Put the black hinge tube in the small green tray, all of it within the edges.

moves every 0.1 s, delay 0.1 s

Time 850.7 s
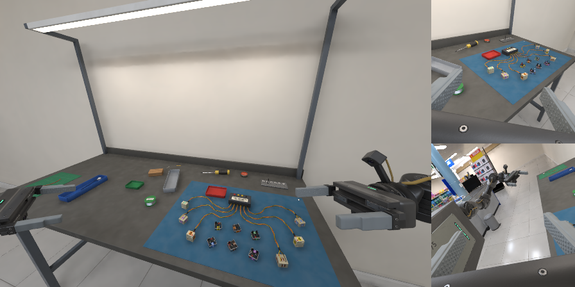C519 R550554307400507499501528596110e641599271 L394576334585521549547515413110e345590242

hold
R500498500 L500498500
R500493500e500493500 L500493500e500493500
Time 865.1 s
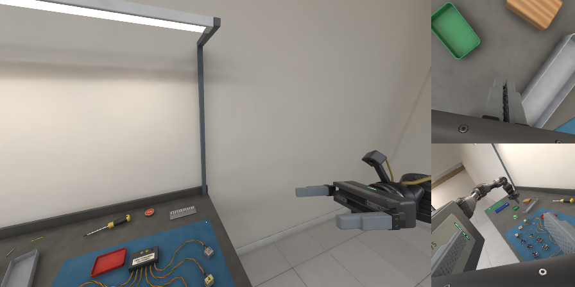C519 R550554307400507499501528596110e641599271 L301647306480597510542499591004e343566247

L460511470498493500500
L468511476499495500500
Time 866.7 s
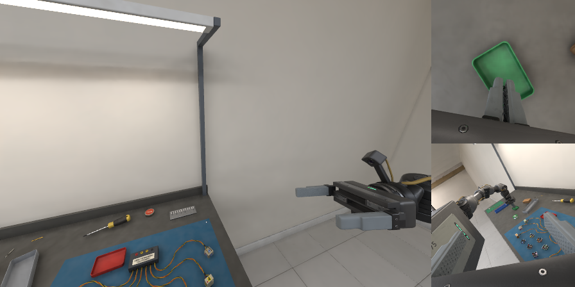C519 R550554307400507499501528596110e641599271 L283663293481598507533500594004e344571256

hold
L500500500
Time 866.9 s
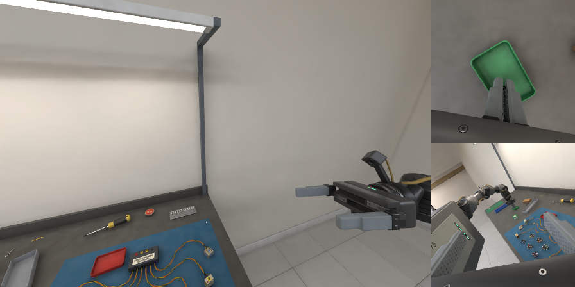C519 R550554307400507499501528596110e640599271 L283664293480598507533500594004e344571256

hold
hold
L500500500500500500514
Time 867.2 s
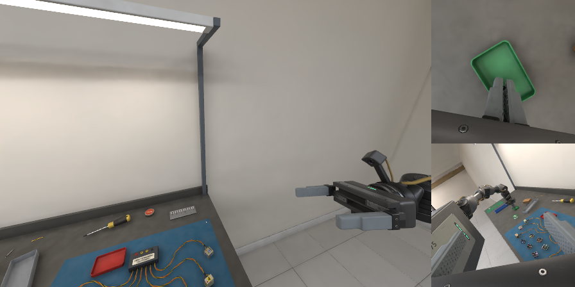C519 R550554307400507499501528596110e641599271 L283664293481598507533500594004e344571256

hold
hold
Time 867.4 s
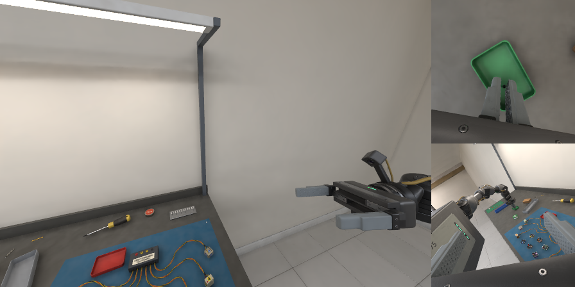C519 R550554307400507499501528596110e641599271 L283664293481598507533500594018e344571256

hold
L500495499
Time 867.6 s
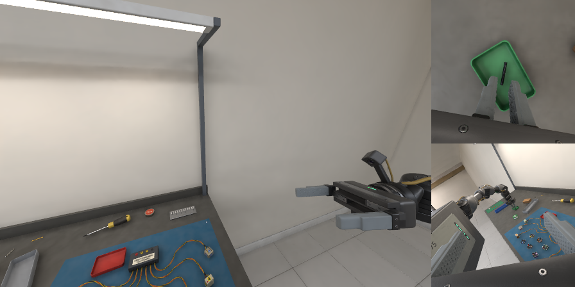C519 R550554307400507499501528596110e641599271 L283664293481598507533500594018e344571256

L501486499500500501500
L505475498501499503540
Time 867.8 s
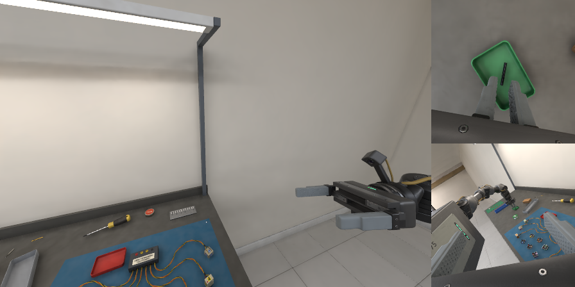C519 R550554307400507499501528596110e641599271 L283662292480598507533500594018e344570254

L511463497502499505540
L517456493503500507540e494488446
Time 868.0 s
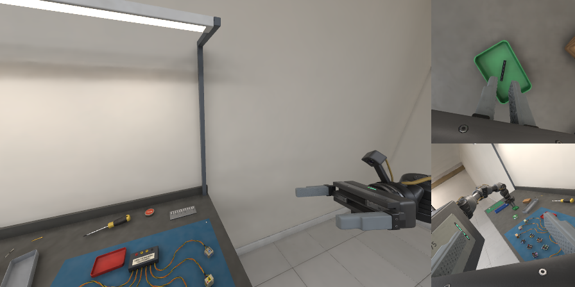C519 R550554307400507499501528596110e641599271 L285655292477597508532500595024e343566246

L523455491503501508540e497494443
L524462490503500508531e500498452
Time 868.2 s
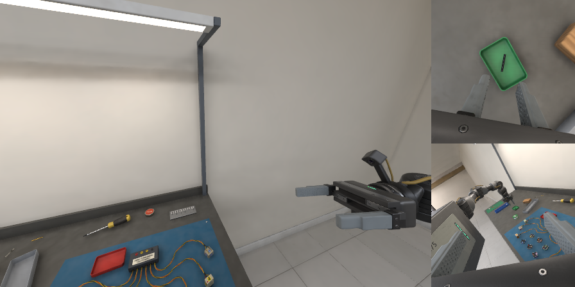C519 R550553307400507499501528596110e641599272 L289645290471595510533500594053e342565235

L521472492502500507500e502496466
L515483495501500504500e502497480
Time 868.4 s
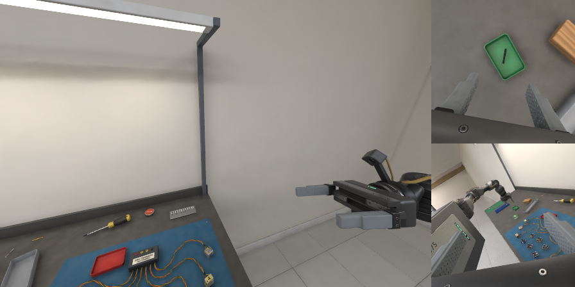C519 R550554307400507499501528596110e640599272 L293639289466593512533500594069e342564227

L508493498e501496493
L503499500500500500500e500497499
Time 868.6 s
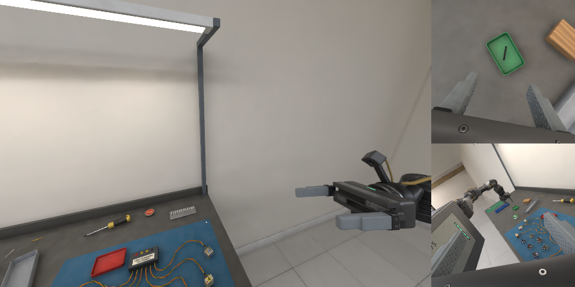C519 R550554307400507499501528596110e640599271 L295637288464593512533500595069e343564225

hold
hold
